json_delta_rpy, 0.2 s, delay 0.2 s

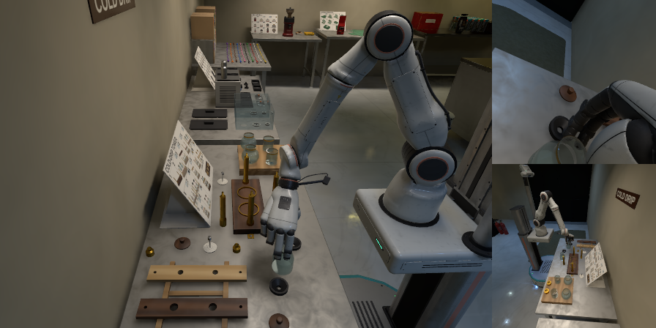R 432 12 97, 0 0 -100, 34 94 0, 40, tips 22 35 176, 34 96 178, 9 95 178, -14 57 91, -30 55 83. Base. Camera 618 702 840, -7 -85 -53, -100 6 3

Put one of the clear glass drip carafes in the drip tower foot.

{"arm": {"position": {"x": -1.7, "y": -4.7, "z": 27.0}, "rotation": {"roll": 0.0, "pitch": 0.0, "yaw": -1.3}, "grip": 0.18, "thumb": {"thumb_x": 0.1, "thumb_y": 3.5, "thumb_z": -0.2}, "index": {"index_x": 0.0, "index_y": -2.5, "index_z": -0.5}, "middle": {"middle_x": 0.1, "middle_y": -1.1, "middle_z": 0.0}, "ring": {"ring_x": 0.1, "ring_y": 0.4, "ring_z": -2.4}, "little": {"little_x": -0.3, "little_y": 0.4, "little_z": -1.5}}}
